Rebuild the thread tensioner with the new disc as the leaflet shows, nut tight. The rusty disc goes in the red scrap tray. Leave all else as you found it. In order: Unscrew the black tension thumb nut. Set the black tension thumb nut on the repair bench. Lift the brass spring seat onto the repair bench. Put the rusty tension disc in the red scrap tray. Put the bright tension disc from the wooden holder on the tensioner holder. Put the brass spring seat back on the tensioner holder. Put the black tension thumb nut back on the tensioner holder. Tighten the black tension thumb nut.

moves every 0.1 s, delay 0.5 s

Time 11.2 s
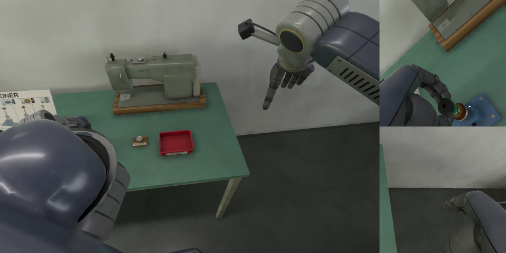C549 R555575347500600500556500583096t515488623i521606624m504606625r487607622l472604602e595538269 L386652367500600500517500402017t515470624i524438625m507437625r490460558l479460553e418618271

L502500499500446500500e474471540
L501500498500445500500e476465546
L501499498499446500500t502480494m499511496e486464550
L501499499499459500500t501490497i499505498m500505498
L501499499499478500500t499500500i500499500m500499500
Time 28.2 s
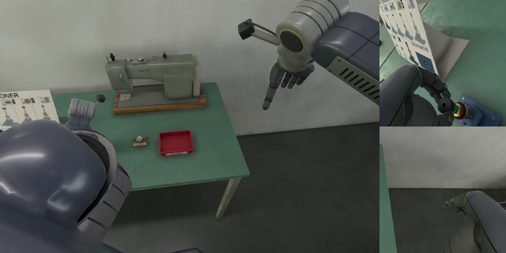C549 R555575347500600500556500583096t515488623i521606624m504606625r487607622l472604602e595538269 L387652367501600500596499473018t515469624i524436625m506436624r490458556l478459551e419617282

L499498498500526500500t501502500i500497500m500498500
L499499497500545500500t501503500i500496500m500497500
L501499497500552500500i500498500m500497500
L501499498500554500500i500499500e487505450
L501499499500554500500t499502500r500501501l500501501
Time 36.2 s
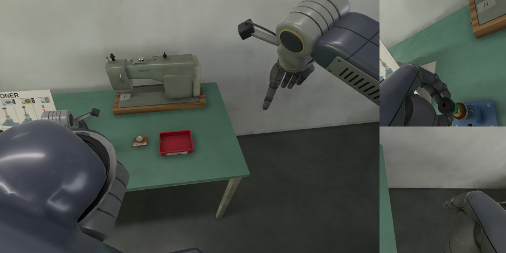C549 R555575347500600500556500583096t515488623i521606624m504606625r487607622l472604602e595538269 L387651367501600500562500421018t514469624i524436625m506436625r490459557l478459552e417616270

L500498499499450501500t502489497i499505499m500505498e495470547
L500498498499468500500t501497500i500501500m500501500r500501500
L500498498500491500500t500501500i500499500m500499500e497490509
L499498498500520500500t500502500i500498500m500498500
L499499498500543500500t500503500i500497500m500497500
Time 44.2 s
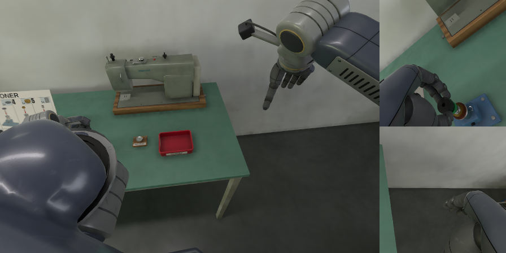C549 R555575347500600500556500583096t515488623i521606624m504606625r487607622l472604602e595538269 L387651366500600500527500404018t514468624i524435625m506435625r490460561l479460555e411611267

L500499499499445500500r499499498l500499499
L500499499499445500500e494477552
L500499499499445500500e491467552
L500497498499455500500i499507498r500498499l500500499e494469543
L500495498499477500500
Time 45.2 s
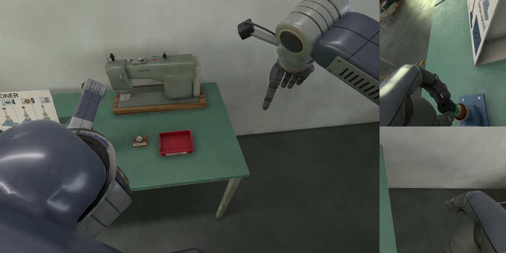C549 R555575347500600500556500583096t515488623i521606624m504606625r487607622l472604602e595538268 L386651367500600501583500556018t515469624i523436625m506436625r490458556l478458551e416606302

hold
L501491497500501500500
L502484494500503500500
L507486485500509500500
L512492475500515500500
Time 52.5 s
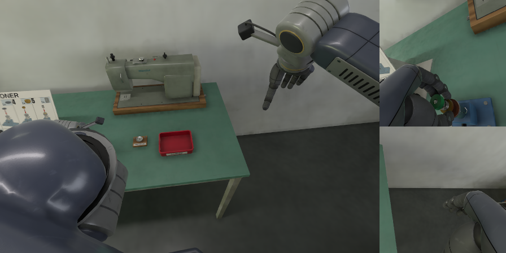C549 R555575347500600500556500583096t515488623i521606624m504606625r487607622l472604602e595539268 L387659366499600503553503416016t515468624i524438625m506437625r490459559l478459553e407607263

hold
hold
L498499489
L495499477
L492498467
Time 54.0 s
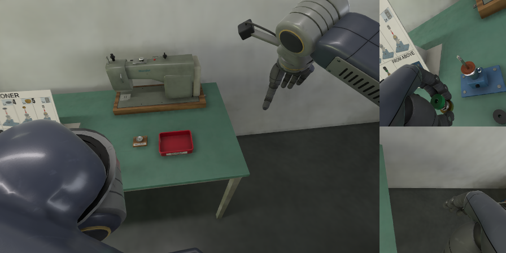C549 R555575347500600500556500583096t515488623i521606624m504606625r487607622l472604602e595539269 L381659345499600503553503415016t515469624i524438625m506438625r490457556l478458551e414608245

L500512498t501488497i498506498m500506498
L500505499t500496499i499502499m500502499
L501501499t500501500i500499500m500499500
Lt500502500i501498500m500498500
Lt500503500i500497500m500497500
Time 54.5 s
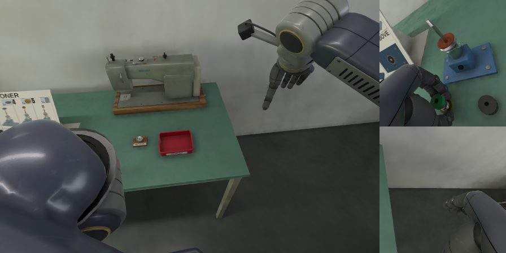C549 R555575347500600500556500583096t515488623i521606624m504606625r487607622l472604602e595539269 L381680344499600502553503415016t515469624i524438625m506438625r490457556l478458551e420614247

L500499499t500504500i500496500m500496500
Lt500506500i500492500m500493500r500501502l501502502
Li500494500r500502506l501503503
Lr500501505l500501504
Ll500500503
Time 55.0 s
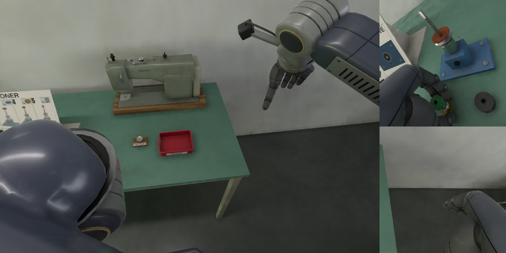C549 R555575347500600500556500583096t515488623i521606624m504606625r487607622l472604602e595539269 L381683344499600502553503415020t515471624i524436626m506436625r490457556l478458551e420615248

Lr500500502l501500502
Lr500500502l501500502
Lr500500502
Lr500500502l500500502
hold
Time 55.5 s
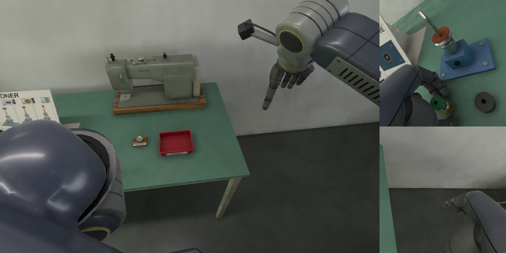C549 R555575347500600500556500583096t515488623i521606624m504606625r487607622l472604602e595539269 L381683344499600502553503415033t515477624i524429625m506429625r490459561l478461555e420615248

L500497499t500503500i500498500m500498500l500500502
L500487499r500501501
L500474499
L500462498r500501501
L500453498
L500450499
L501451502499500499500
L504456513
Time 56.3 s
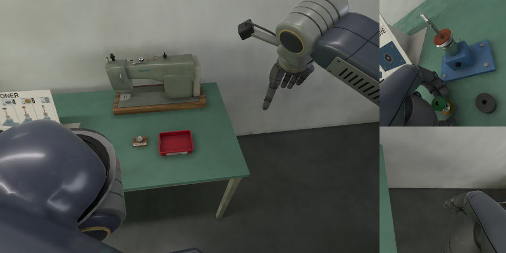C549 R555575347500600500556500583096t515488623i521606624m504606625r487607622l472604602e595539269 L381680344499600503553503415037t515479624i524427625m506427625r490459565l478461559e420615247

L507464525
L509478537499500500500
L510492542
L510507536
L507517525500500500500
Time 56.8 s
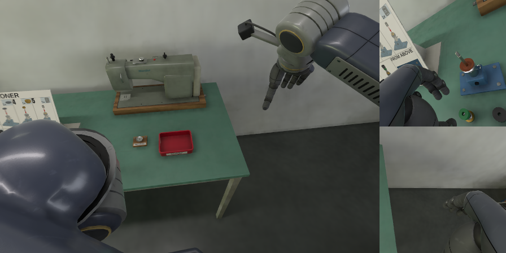C549 R555575347500600500556500583096t515488623i521606624m504606625r487607622l472604602e595539269 L381656345499600502553502415038t515480624i524427625m506427625r490460566l478461559e414608245

L503524512
L501527502
L500526498500500500500
L501522498
L501513499
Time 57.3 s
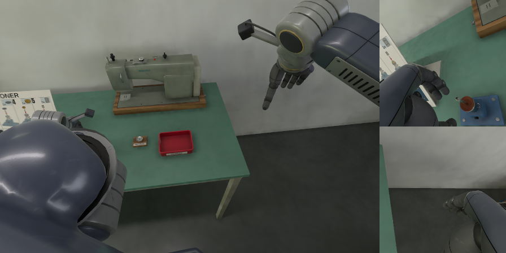C549 R555575347500600500556500583096t515488623i521606624m504606625r487607622l472604602e595539269 L386648363499600500553501415039t515480624i524427625m506427625r490460566l478461559e405603262

hold
hold
Lt500496500i500505500m500504500
Lt500488500i500512500m500512500
Li500513500m500512500
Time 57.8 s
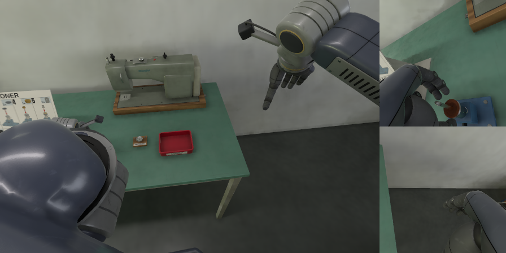C549 R555575347500600500556500583096t515488623i521606624m504606625r487607622l472604602e595539269 L386661367500600500553500415039t515480624i524427625m506427625r490460566l478461559e408607266

Lt500489500i499506500m500510500
Lt501501500m500501499
L500500498t501497499i499503499m500502498r500500499
Lt501494498i499507498m500506497r500500497l501500498
Lt501494499m500506499
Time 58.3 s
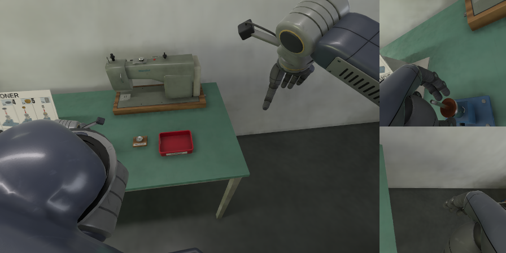C549 R555575347500600500556500583096t515488623i521606624m504606625r487607622l472604602e595539269 L386662367500600500553500415030t515476624i524432626m506431625r490460566l478461559e408608266

L500499498r500500497l501500497
Lt501493498m500506498r500499498
L501499498t501492498i499505499m499507498r500499498l500500498
L501498498t501491497i499506498m499507497r500499498l500499498
hold
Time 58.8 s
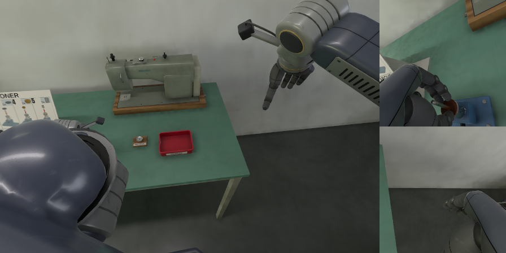C549 R555575347500600500556500583096t515488623i521606624m504606625r487607622l472604602e595539269 L386662367500600500553500415015t515468624i523440625m506437625r490460565l478461559e408608266

Lt501489497i499507498m500508497r500499498l500499498
Lt501488496m500509496r500499498
Lt501487496i499508498r500499498l500499498
Lt502486495i499509497r500499498
L500497498
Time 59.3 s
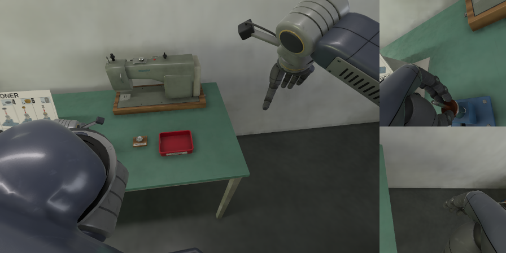C549 R555575347500600500556500583096t515488623i521606624m504606625r487607622l472604602e595538269 L386662367500600500553500415014t515468624i523440625m506438626r490459561l479460555e408608266

L501489498m499510496r500499498l500500499
L501480498
L501474498
L500473498
L501482498
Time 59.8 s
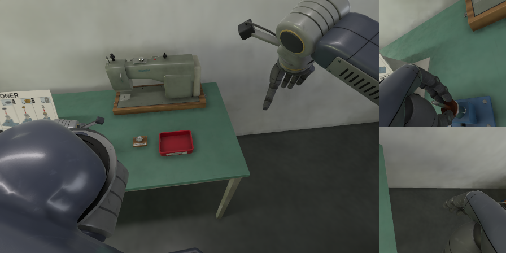C549 R555575347500600500556500583096t515488623i521606624m504606625r487607622l472604602e595538268 L386662367499600500553500415013t515467624i524441626m506438626r490458558l478459552e408608265

hold
hold
hold
L500488499
L503479499e500501504
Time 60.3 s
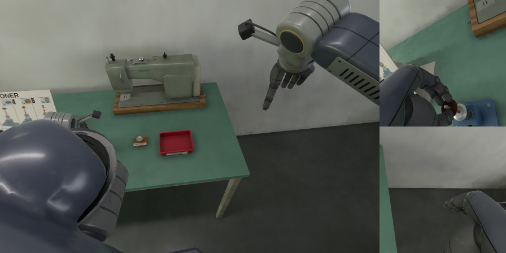C549 R555575347500600500556500583096t515488623i521606624m504606625r487607622l472604602e595538268 L386652367499600500553500415013t515467624i524441626m506438626r490457556l478459551e405604265

L513483500e507510505
L526493501500501499500e509511506
L538499504500504500500
L547502505500506500500
L550507505500507500500
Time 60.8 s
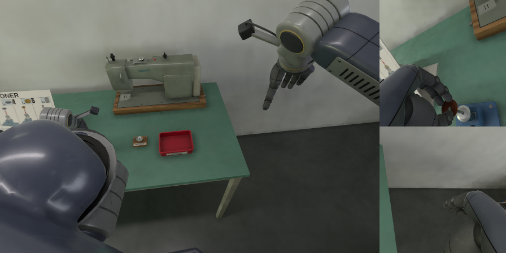C549 R555575347500600500556500583096t515488623i521606624m504606625r487607622l472604602e595538268 L386648367499600500553500415013t515468624i524441625m506438626r490457556l478459551e404603265

L550512504500508500500
L549514504500508500500e507508509
L549514504500508500500e506506512
L548515504500507500500e508507513
L548515505500507499500
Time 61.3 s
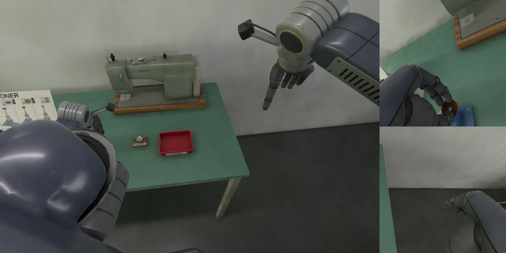C549 R555575347500600500556500583096t515488623i521606624m504606625r487607622l472604602e595539269 L405646369500600500547500412013t515468624i524442625m506439626r490457556l478459551e408608268

L549515505501508499500
L549515504501508500500
L549514504500507500500
L549514504500507500500
L548515504500508500500
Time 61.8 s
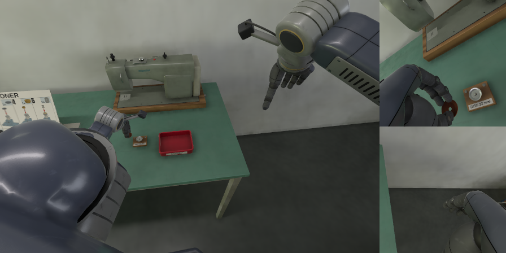C549 R555575347500600500556500583096t515488623i521606624m504606625r487607622l472604602e595538269 L431654373500600500534500406013t514468624i524442625m506439626r490457556l478459551e412613274

L547515504501508500500
L541512503501507500500
L533509502500507500500
L519505501
hold
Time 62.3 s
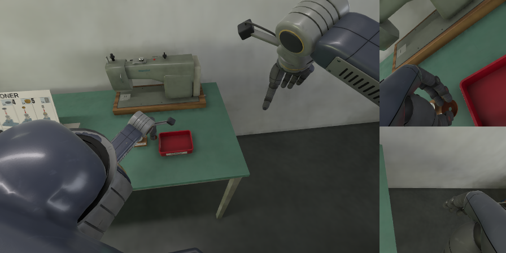C549 R555575347500600500556500583096t515488623i521606624m504606625r487607622l472604602e594538269 L458663377500600500520500402013t514468624i524442625m506439626r490457556l478459551e420617283

hold
hold
L502511500
L503524501
L503527500
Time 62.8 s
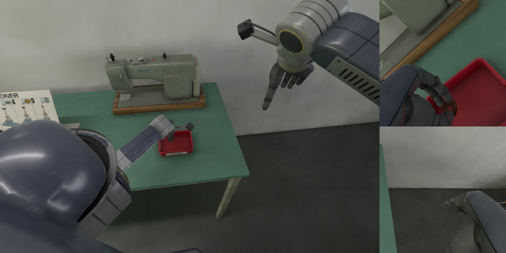C549 R555575347500600500556500583096t515488623i521606624m504606625r487607622l472604602e594538269 L475669379499600499509500400013t514468624i524442625m506439626r490457556l478459551e426619292

L501523499i498507497
L500514498t502491497i499502498m500504497r500501501l500500501
Lt501502500i500493500m501495499r500500504l501501504
Lt501510501i501487501m501489500r500502505l500501505
Lt500512501i500487501m501489500r500502508
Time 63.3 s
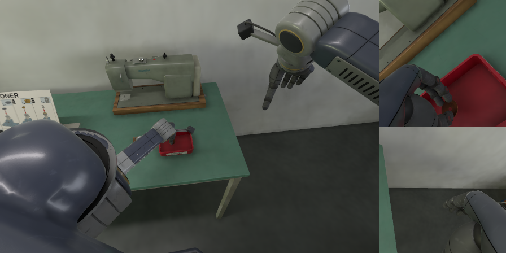C549 R555575347500600500556500583096t515488623i521606624m504606625r487607622l472604602e594538269 L476675379500600499510499400013t514468624i524442625m506439626r490457556l478459551e428620292

Lm500493500
Lr500501503l500500502
Lt500501500r500500501
hold
Ll501501502
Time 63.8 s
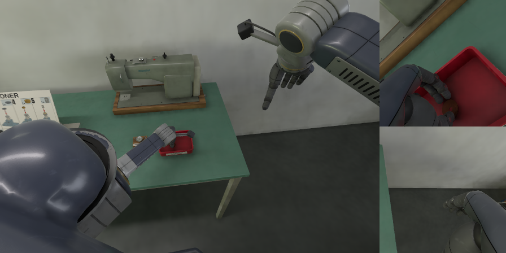C549 R555575347500600500556500583096t515488623i521606624m504606625r487607622l472604602e594538269 L476681379500600500510500400026t515473624i524432626m506432625r490458561l478460556e429621291

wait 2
L500488499t500503500i500497500m500497500
L499476499
L491468500500496500500
L482468500500492500500
L469479502500489500500
L459492503500488500500
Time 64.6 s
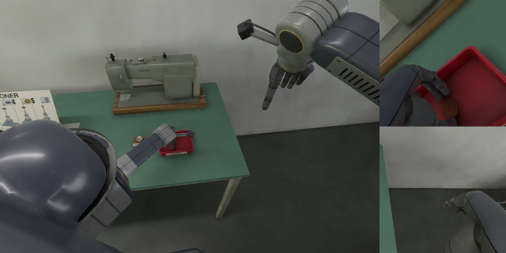C549 R555575347500600500556500583096t515488623i521606624m504606625r487607622l472604602e594538269 L476680379500600500510500400037t515479624i524427626m506427625r490460566l479461559e429621291

L454499504500487500500
L453501504500487500500
L453500504500487500500
L455499504500487500500
L461500503500488501500
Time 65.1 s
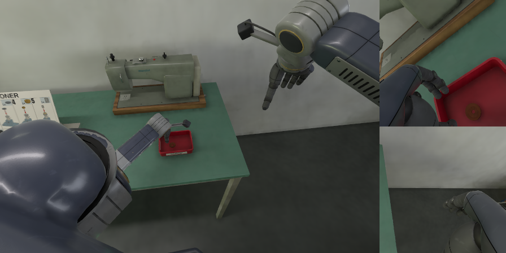C549 R555575347500600500556500583096t515488623i521606624m504606625r487607622l472604602e594538269 L468667380500600500520500402042t515482624i524424626m506425625r490460566l479461560e426619290

L469500502500488501500
L483499500
L495499499501498500500
hold
hold
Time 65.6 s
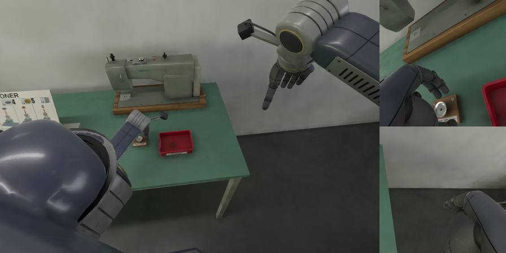C549 R555575347500600500556500583096t515488623i521606624m504606625r487607622l472604602e594538269 L443667383501600500543499410042t515482624i524424626m506425625r490460566l479461560e422618285

hold
hold
L501508500
L502517500
L502520499
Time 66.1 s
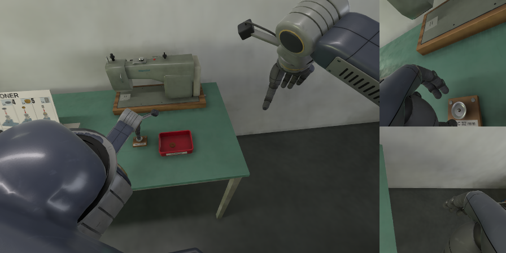C549 R555575347500600500556500583096t515488623i521606624m504606625r487607622l472604602e594538269 L434667383500600500553500415042t515482624i524424626m506425625r490460566l479461560e422618285

L501517499
L500509499
hold
hold
L500499498t500495500i500505500m500504500
Lt500487500i500513500m500512500
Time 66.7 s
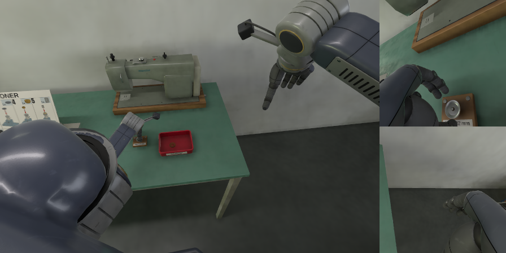C549 R555575347500600500556500583096t515488623i521606624m504606625r487607622l472604602e594538269 L434674384500600500553500415042t515482624i524424626m506425625r490460566l479461560e423619285

L500499499i500513500
Lt500489500i500512500m500512500
Lt500502500i500502500m500505500
Lt501499499i499502499m500501499
Lt501495498i499503498m500502498r500500498l500500498
Lr500500497
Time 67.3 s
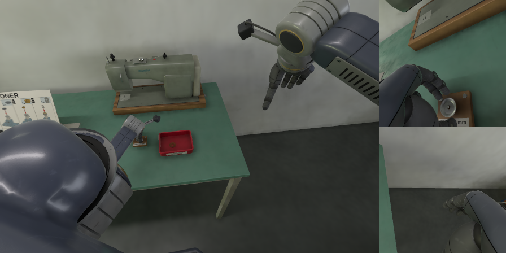C549 R555575347500600500556500583096t515488623i521606624m504606625r487607622l472604602e594538269 L434676384500600500553500415033t515477624i524429626m506429625r490460566l479461560e424620285

Ll500500497
L500499498t500495499m500503499r500500497
L500498499t500494498i500503499m500504498l501499498
Lt501493498i499504499r500499497l501499498
L500497499m499505498l501499498
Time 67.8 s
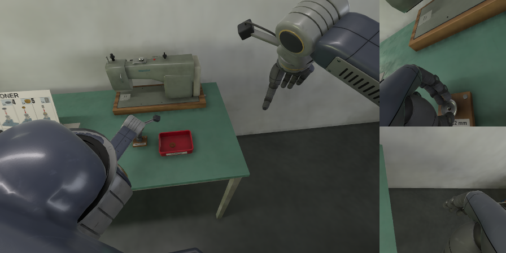C549 R555575347500600500556500583096t515488623i521606624m504606625r487607622l472604602e595538269 L434676384500600500553500415017t515469624i523439625m506437625r490460565l479461559e424619285

Lr500500497l500500498
Lr499500497l500500498
L500499498l500500498
hold
L501497498r500499499l500499498
